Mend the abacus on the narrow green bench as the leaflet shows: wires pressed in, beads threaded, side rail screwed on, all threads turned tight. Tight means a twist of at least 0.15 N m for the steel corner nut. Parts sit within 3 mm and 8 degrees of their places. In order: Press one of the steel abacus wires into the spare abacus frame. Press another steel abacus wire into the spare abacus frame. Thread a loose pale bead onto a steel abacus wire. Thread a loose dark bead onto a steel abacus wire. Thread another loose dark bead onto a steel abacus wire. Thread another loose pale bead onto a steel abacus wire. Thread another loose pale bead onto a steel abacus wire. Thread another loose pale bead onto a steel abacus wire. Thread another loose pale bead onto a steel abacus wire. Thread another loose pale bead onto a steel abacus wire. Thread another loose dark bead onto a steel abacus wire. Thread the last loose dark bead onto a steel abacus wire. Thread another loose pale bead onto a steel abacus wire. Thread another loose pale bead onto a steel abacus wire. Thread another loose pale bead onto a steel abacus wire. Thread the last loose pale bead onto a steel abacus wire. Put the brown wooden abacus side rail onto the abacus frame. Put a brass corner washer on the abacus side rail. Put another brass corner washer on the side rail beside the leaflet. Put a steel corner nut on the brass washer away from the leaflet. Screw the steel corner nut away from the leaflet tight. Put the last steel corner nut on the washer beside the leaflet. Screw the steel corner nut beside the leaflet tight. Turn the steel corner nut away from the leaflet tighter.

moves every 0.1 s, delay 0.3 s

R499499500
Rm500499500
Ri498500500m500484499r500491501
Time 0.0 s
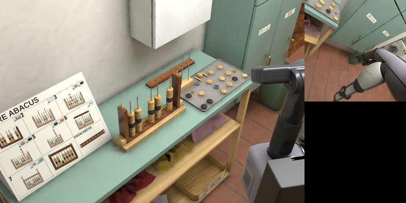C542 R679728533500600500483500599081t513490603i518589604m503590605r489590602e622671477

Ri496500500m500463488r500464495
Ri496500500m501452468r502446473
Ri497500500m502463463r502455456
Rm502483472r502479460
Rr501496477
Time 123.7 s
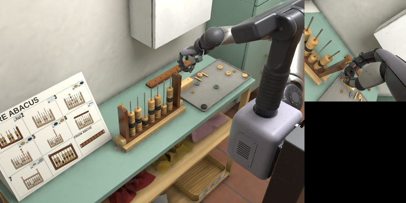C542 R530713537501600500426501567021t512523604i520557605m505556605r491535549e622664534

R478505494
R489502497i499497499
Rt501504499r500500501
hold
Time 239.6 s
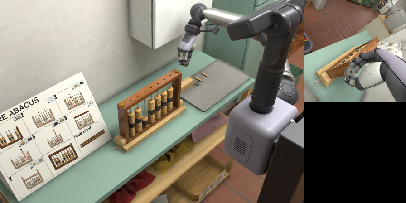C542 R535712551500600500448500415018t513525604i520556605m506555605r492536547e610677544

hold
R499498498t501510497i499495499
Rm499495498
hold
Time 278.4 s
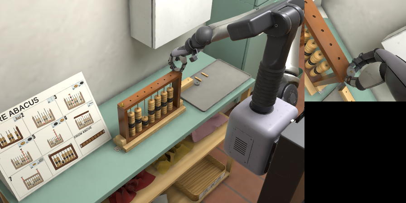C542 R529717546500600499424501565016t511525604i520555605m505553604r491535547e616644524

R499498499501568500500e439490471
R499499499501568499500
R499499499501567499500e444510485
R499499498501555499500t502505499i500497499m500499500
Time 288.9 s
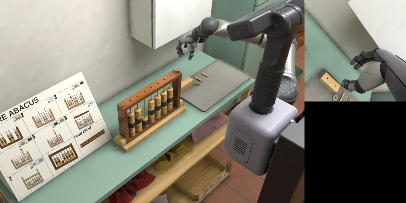C542 R541722575500600500430500571035t512515604i521564606m505563605r491534555e631689543

R523558516
R523558515
R520552513
R517545511
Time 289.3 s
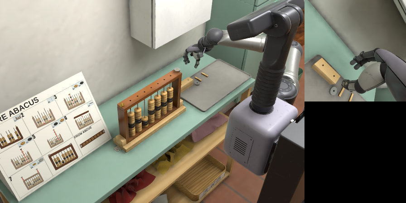C542 R550742584500600500430500571035t512515604i521564606m505563605r491534555e637695540

R512532508
R508521504
R504509502
hold
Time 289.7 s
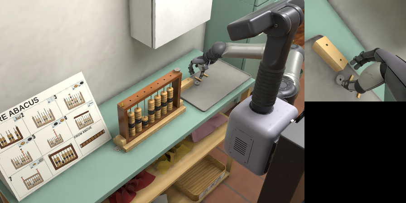C542 R556759588500600500430500571035t512515604i521564606m505563605r491534555e639698539

hold
hold
R500503499
R499507499
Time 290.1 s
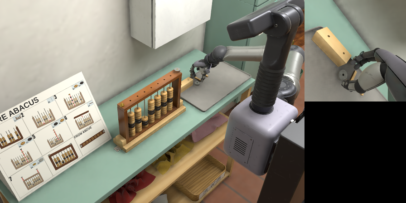C542 R557762589500600500430500571035t512515604i521564606m505563605r491534555e639699539

R499513499
R499517500
R500516499
R500513499
R500507499
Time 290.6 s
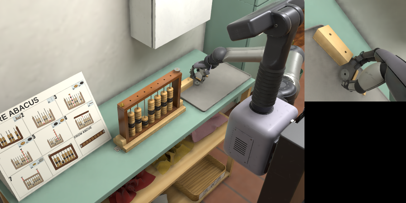C542 R557765589500600500430500572035t512515604i521564606m505563605r491534555e638699540

hold
hold
Rt500504500i499495499m500496500
Rt500511500i499494499m500490500
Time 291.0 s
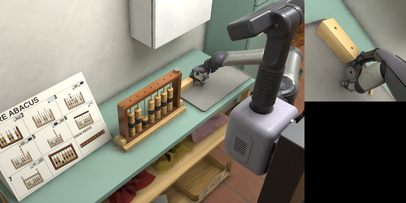C542 R557769589500600500430500572035t512515604i520563606m505563605r491534555e637700540

Ri500494500
Rt500504500i500496500m500495500
Rt501504500i500496500m500497500
Rt500499500i500495500m500501500
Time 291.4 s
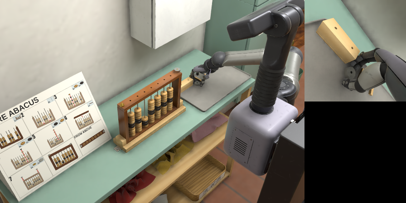C542 R558769589500600500430500572023t512521604i520558605m505555605r491534555e637700540

Rt501503499i500499500m500499499
Rt501508498i500499499m500497498r500500498
Rt501512497i499498499m500494498
Ri499497499r500500497
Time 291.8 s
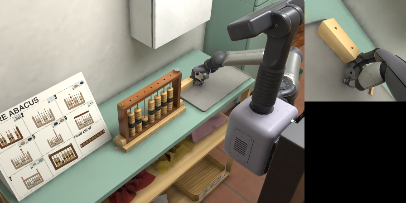C542 R557769589500600500430500572021t512521605i520554605m505555605r491534555e637700540

R499499500
R499495500i500496499m500494498r500500498
R499488500r500500498
R500478499t500506499i500498500m500496499r500500498
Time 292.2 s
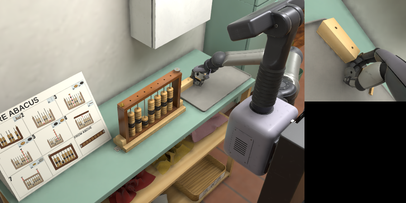C542 R558769589500600500430500572018t513523604i519554605m505554605r491534552e637700540

R502470497r500500498
R506469492500497500500r500501498
R511471486500493500500r500501498
R513472480500488500500
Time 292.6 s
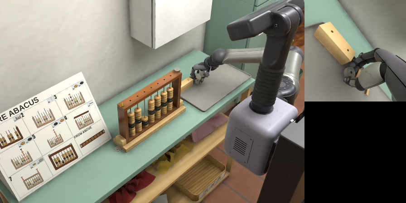C542 R558761588500600500430500571019t513523604i520555605m505554605r491534550e639699539

R513470477500485500500
R505466477500484500500t500508498m500495498r500501499
R495463479500483500500t500509498i499497499m500494498
R482459482500481499500t500510498i499496499r500501499
